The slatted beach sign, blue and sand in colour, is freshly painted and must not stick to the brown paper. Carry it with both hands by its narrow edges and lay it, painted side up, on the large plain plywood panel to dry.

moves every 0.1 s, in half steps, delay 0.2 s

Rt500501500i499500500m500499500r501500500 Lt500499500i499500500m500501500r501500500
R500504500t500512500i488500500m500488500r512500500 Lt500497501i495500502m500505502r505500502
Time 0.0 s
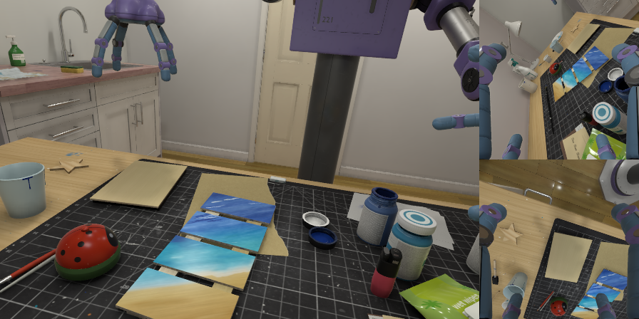C522 R437519445500600500577500437195t500390679i609500679m500609679r391500679 L584522341406529518520505598196t500610679i610500679m500390679r390500679

R502508500498500498500 L498498500t500489503i483500505m500517505r517500505
R503514503499502494500t500510499i489500499m500489499r511500499 L498496500498500500500t500495502i492500503m500508503r508500503
R506522501498504491500t500506499i490500499m500490499r510500499 L498492500t500488503i482500504m500518504r518500504
R506526499498504491500t500505500i489500500m500489500r511500500 L498490500496502499500t500501499i502500499m500498499r498500499
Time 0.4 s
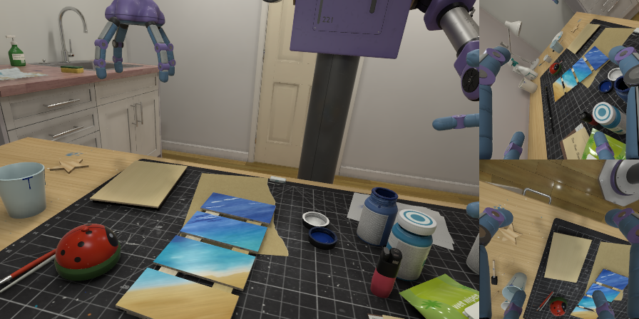C522 R437521445502600499577498436175t500403679i597500679m500597679r403500679 L583522341406530517520506598181t500602681i599500682m500401682r401500682

R507526497498504491500t500506500i488500500m500488500r512500500 L496484499495502497500t500493501i490500501m500510501r510500501
R505526497498504489500t500507500i487500500m500487500r513500500 L490480498495502497500t500503499i505500498m500495498r495500498
R505526495498504489500t500508500i488500500m500488500r512500500 L486476499494504499500t500507497i511500496m500489496r489500496
R504526493498504491500t500508500i488500500m500488500r512500500 L476476505494506499500
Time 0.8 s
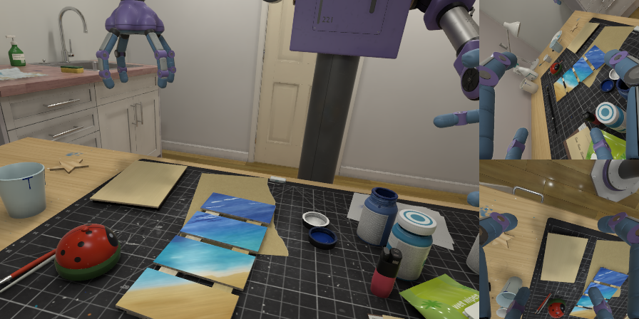C522 R439526444509600498575491434153t500410679i583500679m500583679r417500679 L582519340407532518521509597170t500597682i592500683m500408683r408500683

R504524489498502491500t500509500i495500500m500495500r505500500 L469480510496506501500t500505498
R500532480490498488500t500509500i495500500m500495500r505500500 L465488513498506502500
R491546467481494484500t500510500i496500500m500496500r504500500 L462494514500506502500
R485550464473492482500t500510500i496500500m500496500r504500500 L461496518501506504500
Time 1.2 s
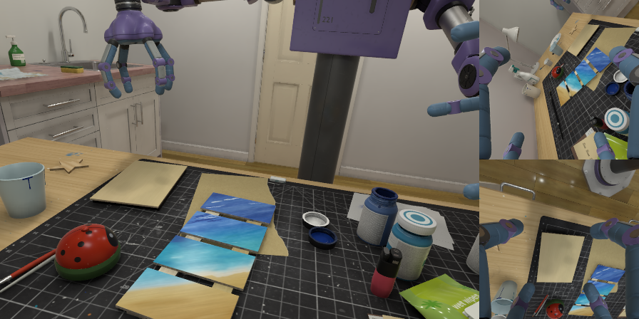C522 R440531442516599495573484433134t500420679i573500679m500573679r427500679 L577515342407532520525512596191t500606679i605500679m500395679r395500679

R485546458467492481500t500503500i492500500m500492500r508500500 L459500520501506504500
R485536456463496484500t500502500i499500500m500499500r501500500 L459504520502506502500
R489528457462502486500t500505499i493500499m500493499r507500499 L461504520502506502500
R491522455464506488500t500502500i502500500m500502500r498500500 L462506523502506502500
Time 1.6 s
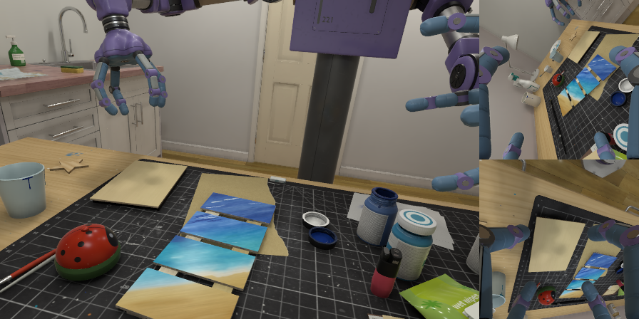C522 R437542433531591474573459445119t500429679i567500679m500567679r433500679 L568515347408530525529512595191t500606679i605500679m500395679r395500679

R492520453463508490500 L460510522500506502500
R491518455465510492500 L460510524500506502500
R493516458466514495500 L462512525500506500500
R494516462468518495500 L462516525500506500500
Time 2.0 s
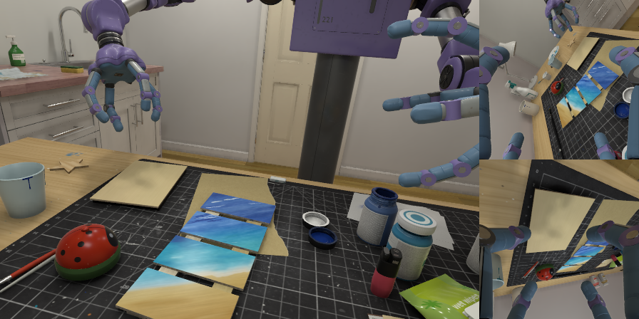C522 R436546423536579450567441454118t500431679i568500679m500568679r432500679 L559516352409528529533512593191t500606679i605500679m500395679r395500679

R497518467472520498500 L464518525500508500500
R500520471473522500500 L466520525500508498500
R501520478477522503500 L466522525500506498500
R503518484479524504500 L468522526500506498500
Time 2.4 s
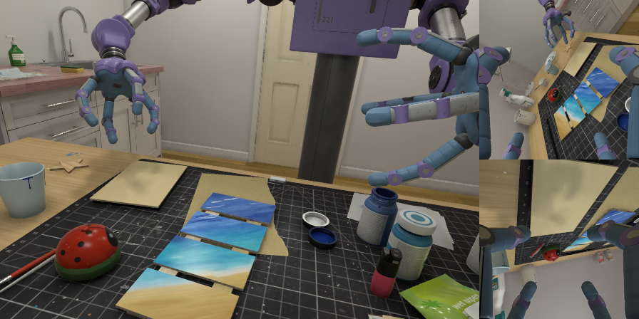C522 R435549415529566430559431459118t500431679i568500679m500568679r431500679 L552520358410529534538512592191t500606679i605500679m500395679r395500679

R503516488483526504500 L470524524500506498500
R502514492489526506500 L472524525500504498500
R501510496492526507500 L475524523502504498500
R500506498497526505500 L477524524502504498500
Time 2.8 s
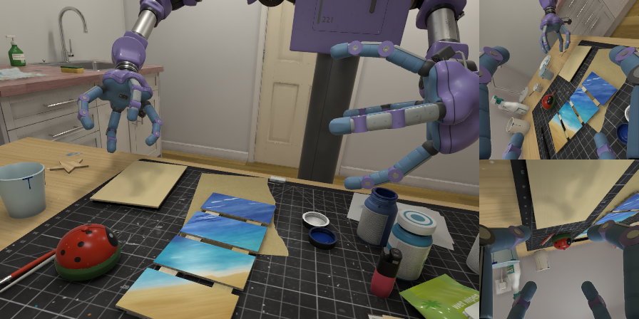C522 R435552412515558420555428458118t500431679i569500679m500568679r431500679 L546525363412530537542512590191t500606679i605500679m500395679r395500679

R496502499499522506500 L480520518500504500500
R496500499501514504500 L487514514500504500500
R500504500504510501500 L490510510
R498504500506508501500 L490510510
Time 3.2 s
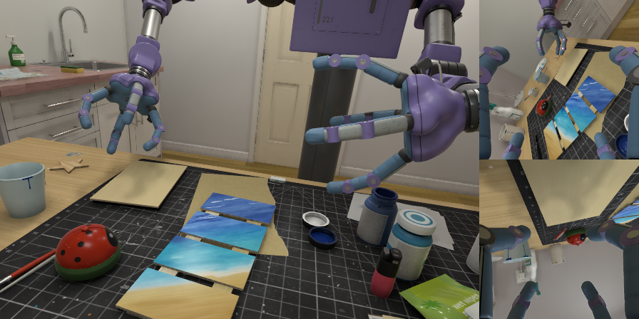C522 R434553412498556417550429450118t500431679i569500679m500568679r431500679 L541529368413530540545511589191t500606679i605500679m500395679r395500679

R498504500503508503500 L490510510502502498500
R498502498503510503500 L490510510
R497504497510514500500 L487516514
R495506497516516499500 L481522521500504498500
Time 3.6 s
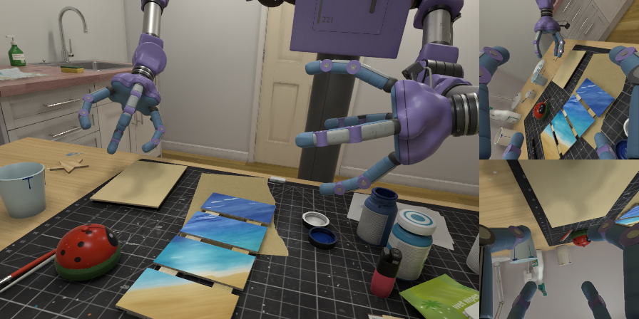C522 R433554412492559420547431445118t500431679i569500679m500568679r431500679 L539532370414530542546509588191t500606679i605500679m500395679r395500679

R495508497523512497500 L476524526502506498500
R497510495530508492500 L474526527502506498500
R500510492531502488500 L475530529502504498500
R503510488532496484500 L475528529500504498500
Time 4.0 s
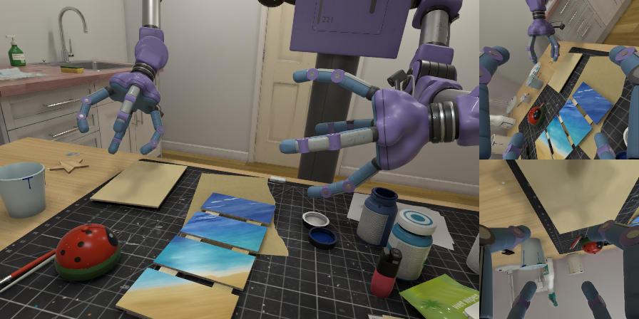C522 R432556412487571431539440430118t500431679i569500679m500568679r431500679 L534537376416530545549508587191t500606679i605500679m500395679r395500679

R503510486531490480500 L475526529500506498500
R504508482532484474500 L475526529500506498500
R504508474535476469500 L478526526501506496500
R501508465542466458500 L483522523
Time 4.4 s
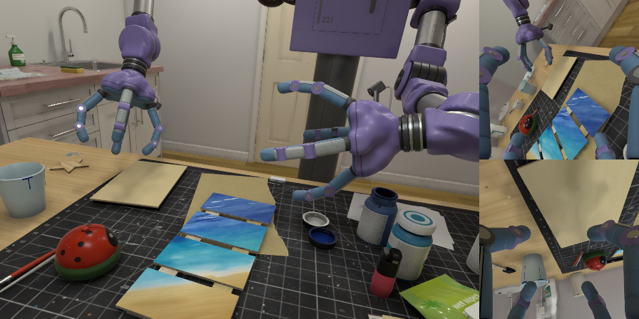C522 R432559412494582443537449422118t500431679i569500679m500569679r431500679 L529543382418531548553507585191t500606679i605500679m500395679r395500679

R505510456547456445500 L486516515500502498500
R516512446550446429500 L491512512
R524514438551436415500 L492506509502502500500
R535516432552430401500 L494506507
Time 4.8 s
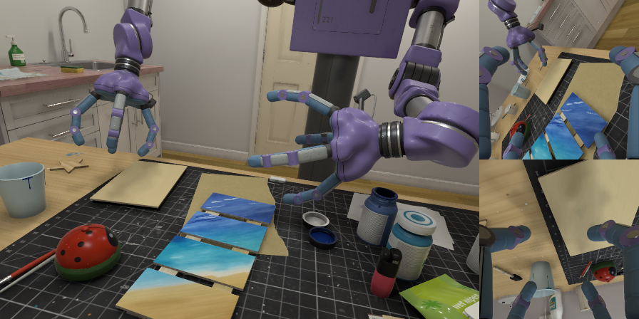C522 R427561415492589455537461416118t500431679i569500679m500568679r431500679 L526547386420532550554505584191t500606679i605500679m500395679r395500679

R541522425551424388500 L497504503
R545522424550422380500 L499504504
R547524422546422373500 L500502502
R545522426540430372500
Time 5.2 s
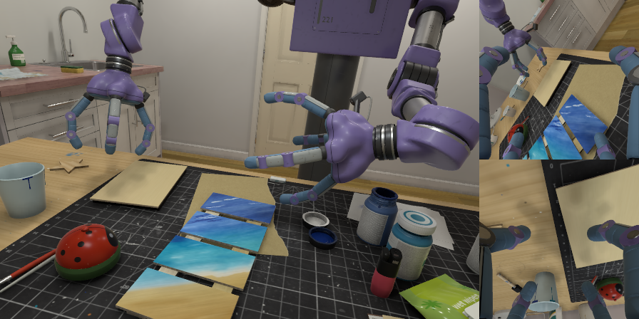C522 R426563417496595469543474414118t500431679i569500679m500569679r431500679 L525548388420531551555505583191t500606679i605500679m500395679r395500679

R531522431535438375500 L500500500
hold
hold
R490532461534458389500
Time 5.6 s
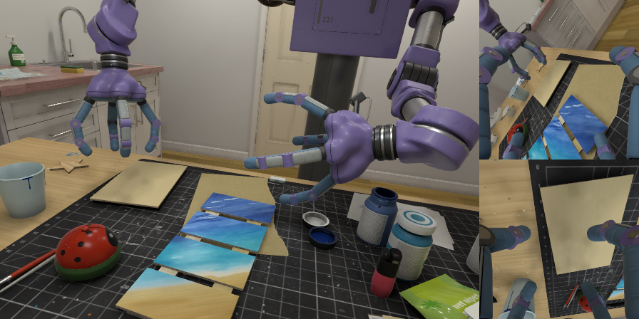C522 R433561412508597475552475418118t500431679i569500679m500569679r431500679 L525548388420531551555505583191t500606679i605500679m500395679r395500679

R492532459
R500500500500500500500
hold
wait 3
R506492510498498498500
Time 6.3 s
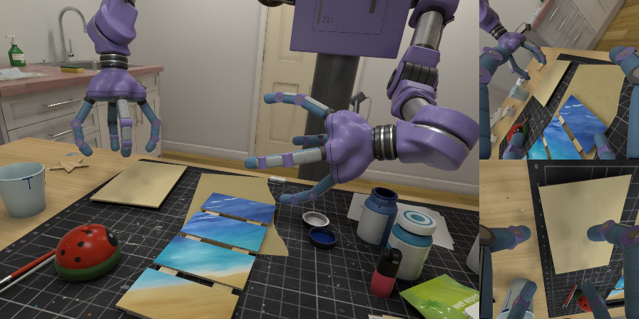C522 R433561413508597475551475418118t500431679i569500679m500569679r431500679 L525548388420531551555505583191t500606679i605500679m500395679r395500679

R511484523497498495500
R517474536493496492500
R523468546490494488500
R525466544490492488500
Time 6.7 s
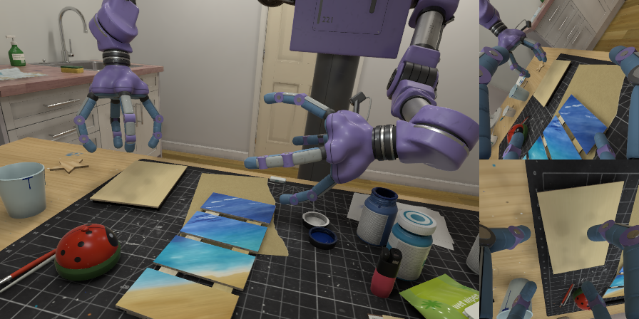C522 R435559416510596474552472419118t500431679i569500679m500569679r431500679 L525548388420531551555505583191t500606679i605500679m500395679r395500679

R525468538490492488500
R522472529492494488500
R519474525492494488500
R517476518492494488500
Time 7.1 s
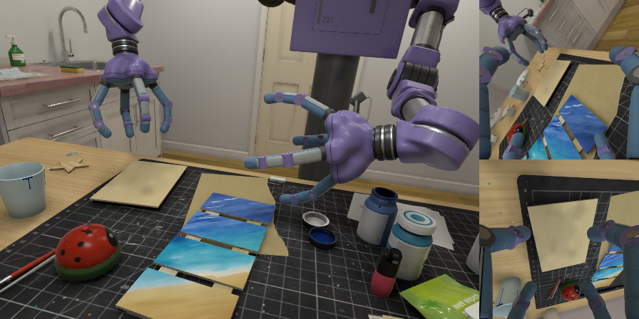C522 R441551425521592467553461425118t500431679i569500679m500569679r431500679 L525548388420531551555505583191t500606679i605500679m500395679r395500679

R514482509492494490500
R510486502494496490500
R508488500496496491500
R509486496493496492500
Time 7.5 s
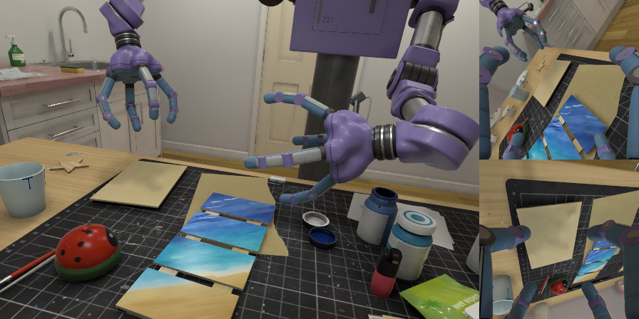C522 R445547427529588463553453430118t500431679i569500679m500569679r431500679 L525548388420531551555505583191t500606679i605500679m500395679r395500679

R512484492492494490500
R513480488489492485500
R513478488489492485500
R513478488489492485500
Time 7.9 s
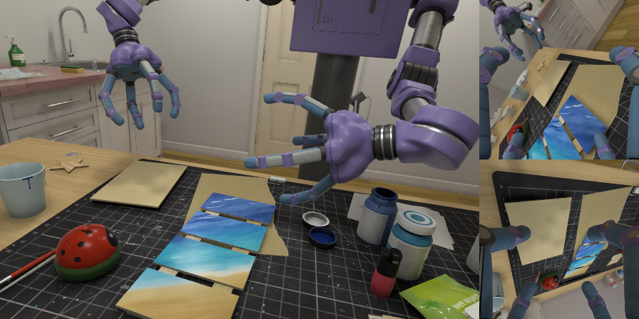C522 R447543425537583459552445435118t500431679i569500679m500569679r431500679 L525548388420531551555505583191t500606679i605500679m500395679r395500679

R511478486488492487500
R505484485490494488500
R493500486496496489500
R483516486502498492500
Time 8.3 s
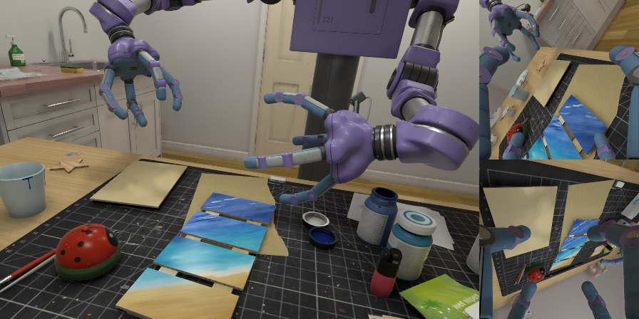C522 R450538422547576455550435443118t500431679i569500679m500569679r431500679 L525548388420531551555505583191t500606679i605500679m500395679r395500679

R479526485503498495500
R475534482507498497500
R470544479513500499500
R467552472516500499500
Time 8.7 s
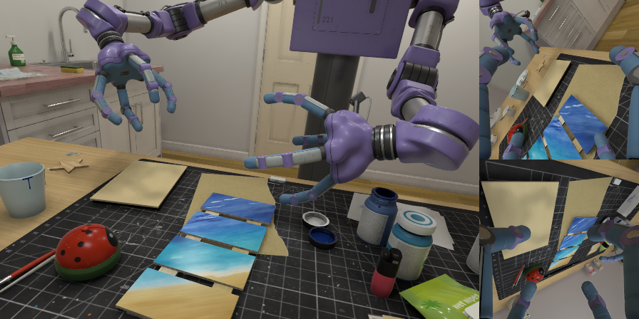C522 R445543419552574458548434443118t500431679i569500679m500569679r431500679 L525548388420531551555505583191t500606679i605500679m500395679r395500679

R466554468518498500500
R466554466522498501500
R470554467528498502500
R474552470530496502500
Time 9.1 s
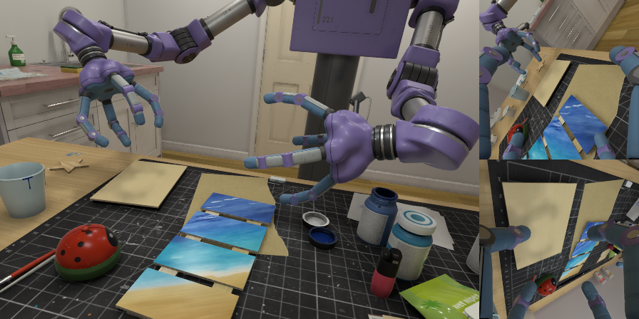C522 R438554413554578469548441435118t500431679i569500679m500569679r431500679 L525548388420531551555505583191t500606679i605500679m500395679r395500679

R481544475530496502500
R485534483530496502500
R492520490524498503500
R497510497514500503500
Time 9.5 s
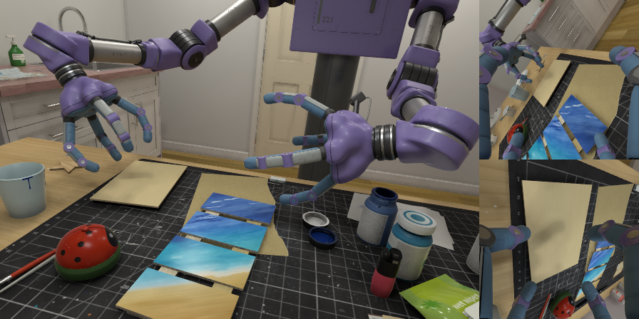C522 R434564409556582488550455426118t500431679i569500679m500569679r431500679 L525548388420531551555505583191t500606679i605500679m500395679r395500679

hold
R496502501502500502500
hold
hold
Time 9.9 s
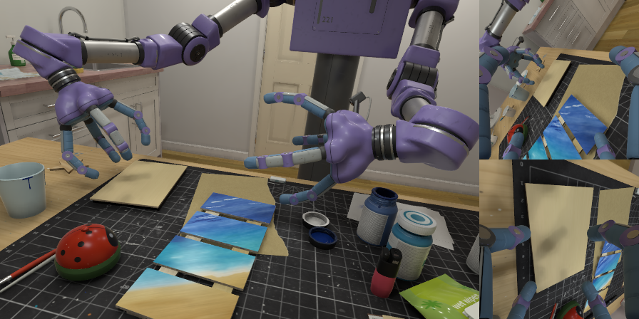C522 R434565408556583493550460423118t500431679i569500679m500569679r431500679 L525548388420531551555505583191t500606679i605500679m500395679r395500679

hold
hold
R502508498
R505518497
R505526495
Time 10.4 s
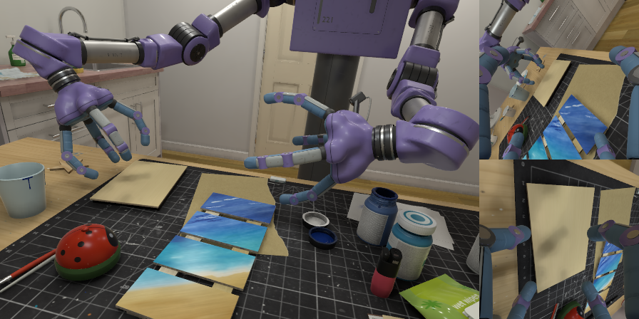C522 R434565408555583494551460423118t500431679i569500679m500569679r431500679 L525548388420531551555505583191t500606679i605500679m500395679r395500679

R505528495
R505522497
R503514497500500500500
R509506496
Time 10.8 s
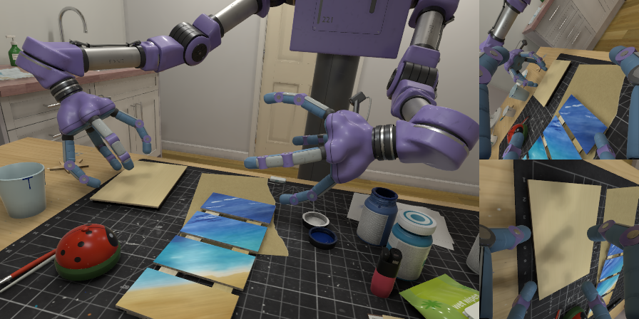C522 R435571407556583494551460423118t500431679i569500679m500569679r431500679 L525548388420531551555505583191t500606679i605500679m500395679r395500679

R522502494500498500500
R529500496500494500500
R532500495500492500500
R534502495500490500500
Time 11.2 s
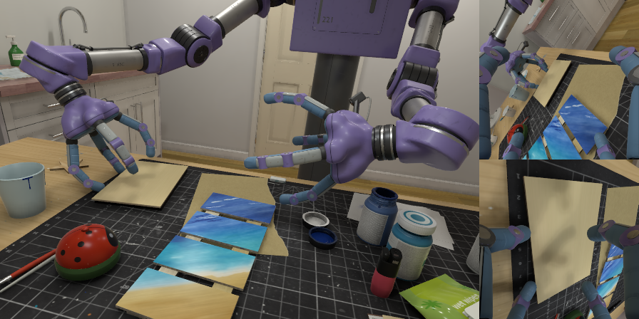C522 R439572406556583495552460424118t500431679i569500679m500569679r431500679 L525548388420531551555505583191t500606679i605500679m500395679r395500679

R536500493500490500500
R531500497500492500500
R523500499500494498500
R511498498
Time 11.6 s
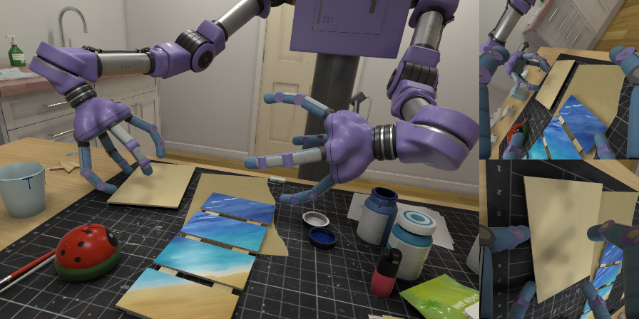C522 R446572405555583499557461428118t500431679i569500679m500569679r431500679 L525548388420531551555505583191t500606679i605500679m500395679r395500679

R498496498500498500500
R488486499
R484480501
R490486500
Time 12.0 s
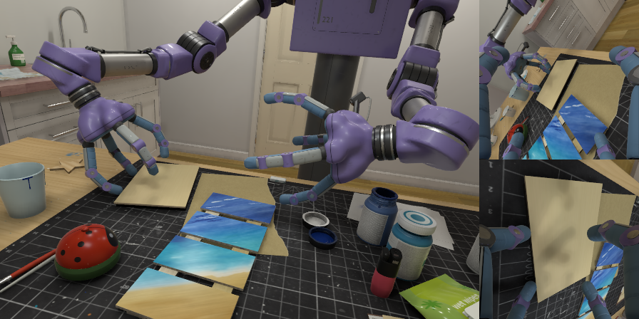C522 R446571405556583500558460429118t500431679i569500679m500569679r431500679 L525548388420531551555505583191t500606679i605500679m500395679r395500679

hold
R500498500
hold
hold
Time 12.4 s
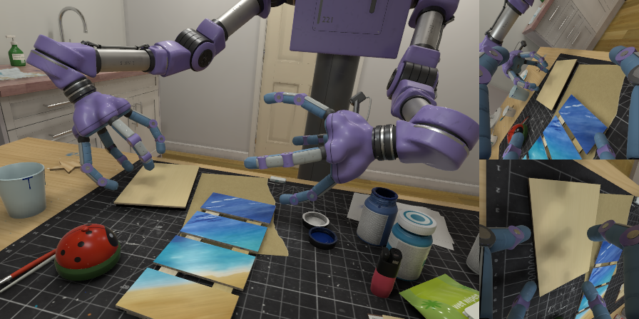C522 R445569405556583500558460429118t500431679i569500679m500569679r431500679 L525548388420531551555505583191t500606679i605500679m500395679r395500679

R500496500
R498490500
R501476494500502500500
R509460486500504500500
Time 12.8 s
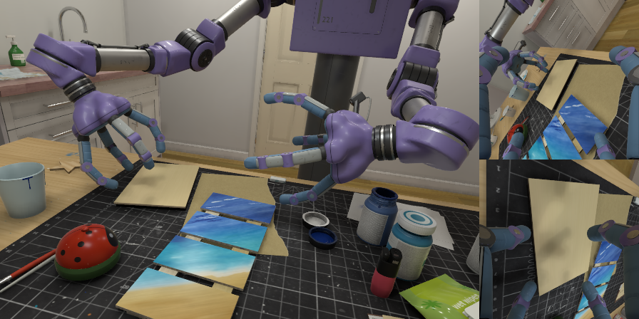C522 R445568405556583500558460429118t500431679i569500679m500569679r431500679 L525548388420531551555505583191t500606679i605500679m500395679r395500679

R529452469500508502500
R552454456497512503500
R572464452497514503500
R581476454498514502500
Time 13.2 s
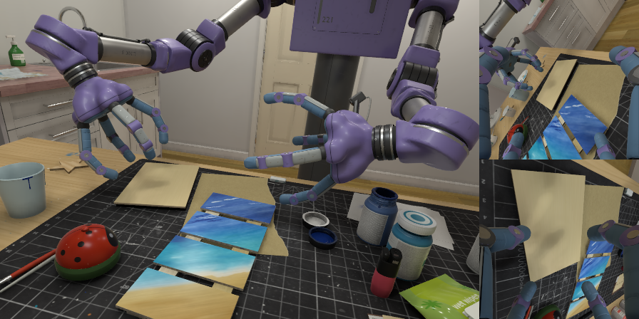C522 R451558399554584495555461426118t500431679i569500679m500569679r431500679 L525548388420531551555505583191t500606679i605500679m500395679r395500679

R586492459498514500500
R589506466498514498500
R591518475501514496500
R591528479501514496500
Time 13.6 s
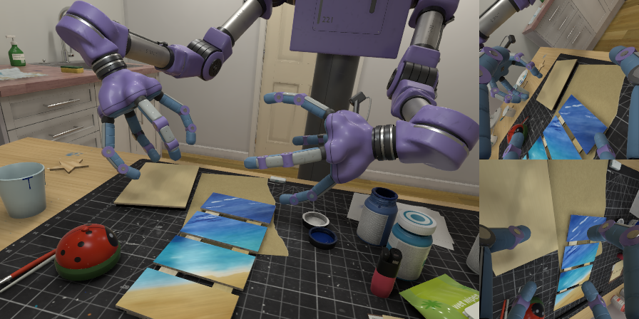C522 R469556389552585489547461421118t500431679i569500679m500569679r431500679 L525548388420531551555505583191t500606679i605500679m500395679r395500679

R581536485501514496500
R570538490501512496500
R548532496502508498500
R529522498502506498500
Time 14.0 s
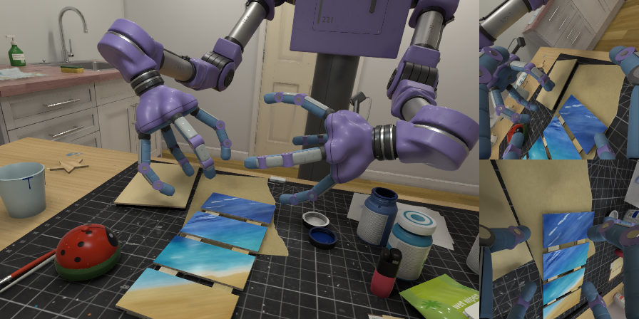C522 R487563385553584484538461416118t500431679i569500679m500569679r431500679 L525548388420531551555505583191t500606679i605500679m500395679r395500679

R513512499
R504506501
hold
hold
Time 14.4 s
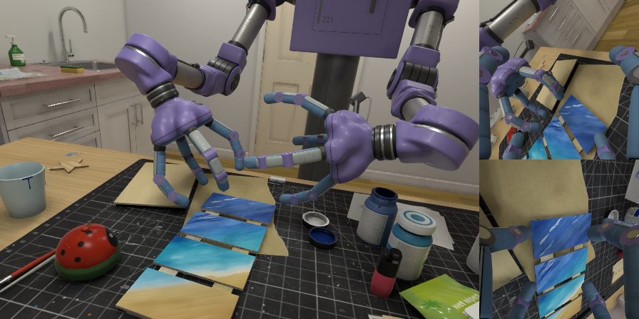C522 R491566385553583484535461415118t500431679i569500679m500569679r431500679 L525548388420531551555505583191t500606679i605500679m500395679r395500679

hold
R502508498 L496508499500498498500
R506516499 L494518499500494498500
R506520499 L494524499502494498500
R504522499 L496526499502496498500
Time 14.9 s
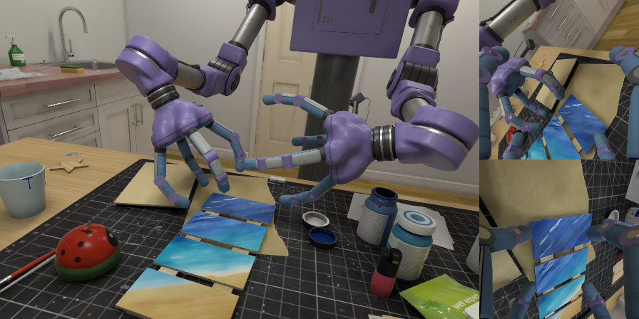C522 R491568384553583484535461415118t500431679i569500679m500569679r431500679 L524550387419532550553504584191t500606679i605500679m500395679r395500679

R502522498 L498526500500496498500
R502518500 L500522500
R500512500 L500516500
R500508498 L500510500
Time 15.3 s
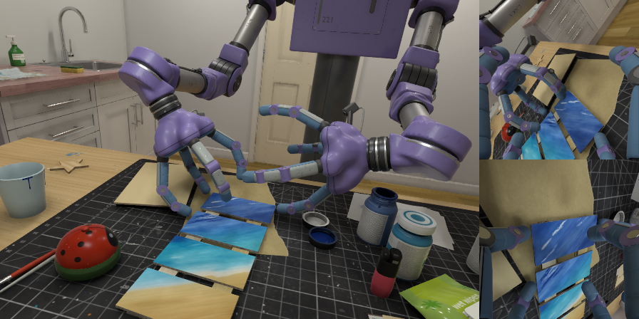C522 R492572384553583484535461415118t500431679i569500679m500569679r431500679 L524555387418532548551503586191t500606679i605500679m500395679r395500679

R500506500 L500504500
R500506500498500500500
L498502500
Lr498500499
Rt500500501
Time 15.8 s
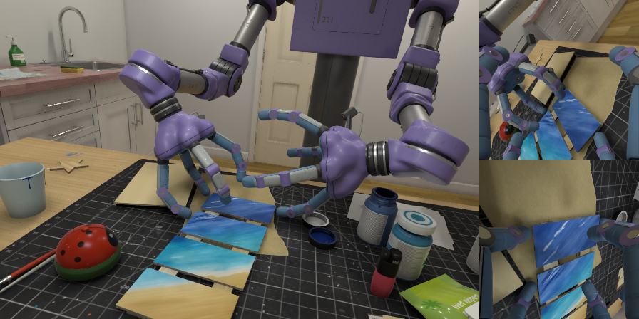C522 R492573384553584484535462414118t500431678i569500679m500569679r432500679 L524556387418533548551503586191t500606679i605500679m500395679r396500679

R506502499r499499500 L493498503r497500499
R511502496 L489498504
R513502495 L489498504r497500499
R513502497t500499500 L489500502
R511502496 L489500502
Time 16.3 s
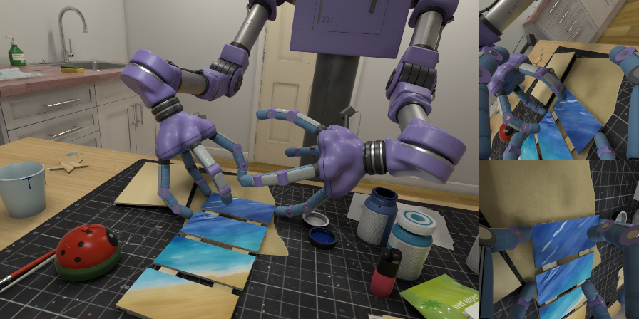C522 R493573384552584484535462415117t500432679i569500679m500569679r431500679 L522556388418533548551503586191t500606679i605500679m500395679r394500679

R511502498r500501500 L491500502502500502500r499498500
R506498499496502491500r500502501 L496496501502500509500
R502490500494502482500 L501490496503500515500r500497501
R493480503489502473500r502503500 L506482493506500522500r502496502
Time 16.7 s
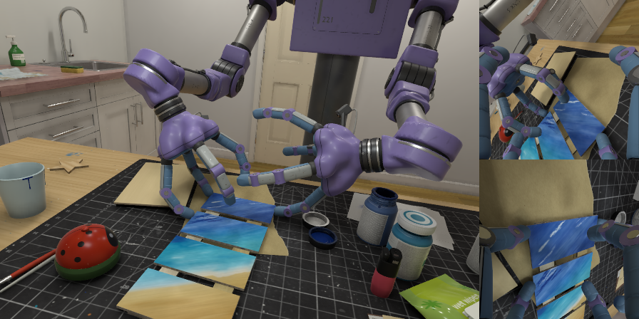C522 R494572384552584484536461415119t500430679i569500679m500569679r430498679 L521556388418533547551502586191t500606679i605500679m500395679r392502678

R489470502487502466500i499500500m500499500r502503500 L510472492507500526500r504495502
R487460505485502464500t500505500i493500500m500493500r508502499 L510460494508502528500r508495503
R487450505484502468500t500508499i488500499m500488499r514501499 L505450495508502528500r509495503
R492446507487504477500t500510499i487500498m500487498r516501498 L497444497506500522500r512495504
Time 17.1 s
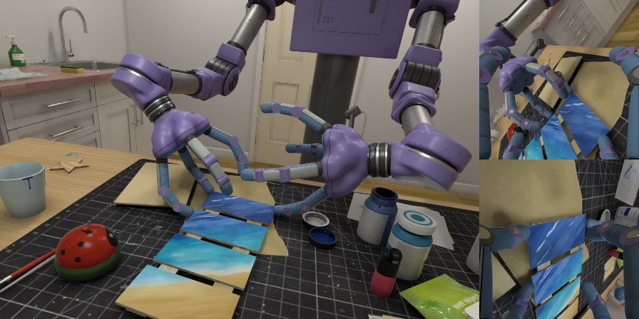C522 R492568384567571478527450418119t500429679i568500679m500568679r427499679 L523551386415521548550505586192t500606679i605500679m500395679r386501676

R499448506491506486500t500507499i495500499m500495499r511502499 L489446502503500515500r515496505
R503468503t500502500i502500500m500502500r504502499 L487464505r517497506
R509488498t500499500i506500501m500506501r501502500 L489484506r519497506
R511496496t500498501i507500501m500507501r499502500 Lr520497506
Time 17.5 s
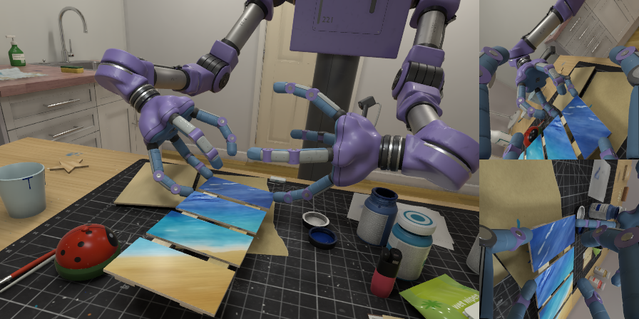C522 R490557386574561471518442421102t500435678i557500677m500557677r434498679 L524541385413513548550507587192t500606679i605500679m500395679r385500676

Rt500498501 Lr522497507
Ri504500500m500504500r499503500 Lr522497507
Rt500500501i503500500m500503500 Lr519497505
Rt500499500i505500500m500505500
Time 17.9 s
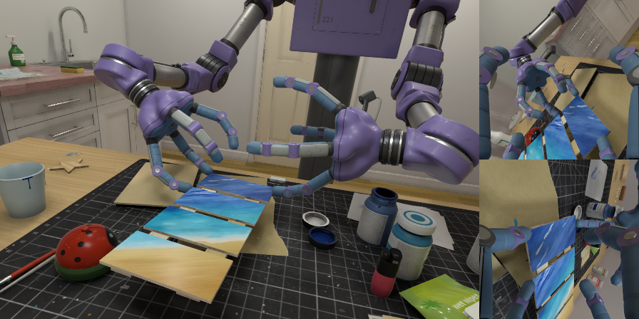C522 R490556386574561471518441421112t500432679i564500678m500564678r428497679 L524540385414513549550507586192t500606679i605500679m500395679r396500679

R500500500498500498500 Lr503498501
R498492502 L500490500r499500500
R497480505498504500500 L500480502r490502498
R495462522500512500500 L494460507502502500500r488503497
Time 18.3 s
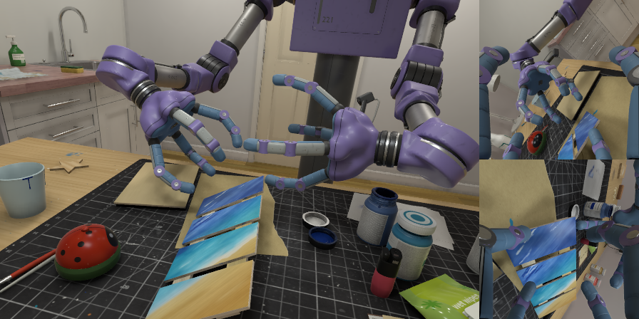C522 R491556386575559470517440422118t500431679i568500678m500568678r431499679 L523539385413509549550508586191t500606679i605500679m500395679r408497683

R494444540500522500500 L489442512504504499500r489502497
R497446553500528500500 L489444514507506497500r494501498
R502464558500532498500 L489464512507506497500
R504482556498534498500 L490484510507504497500
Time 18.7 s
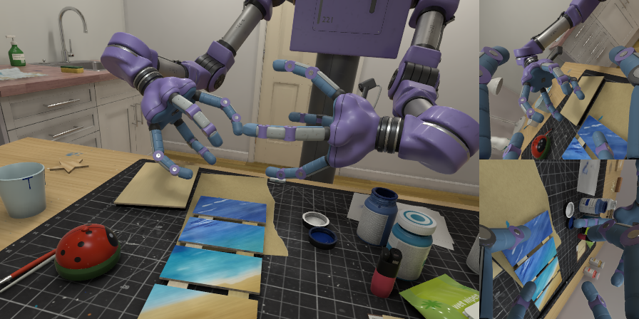C522 R490547391570560461507440420118t500431679i569500678m500569678r431500679 L521530387414509551551506586191t500606679i605500679m500395679r396500680

R505494554498534498500 L488496510507504497500
R506502550498532498500 L486504509507504495500
R504510546498530498500 L484508507505502495500
R503514544498530498500 L482512508505502495500
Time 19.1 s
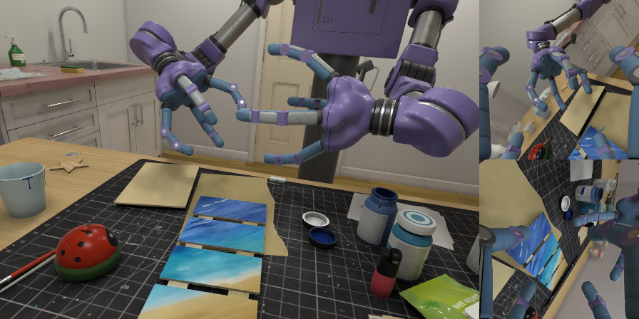C522 R491543402558560445487440421118t500431679i569500678m500569678r431500679 L519527390416508554554500584192t500606679i605500679m500395679r395500679

R503516542500532500500 L478516506505502495500
R502520539500532500500 L474522505505502495500
R502524539498532500500 L472524506503502495500
R501526535498530498500 L470526506504502493500
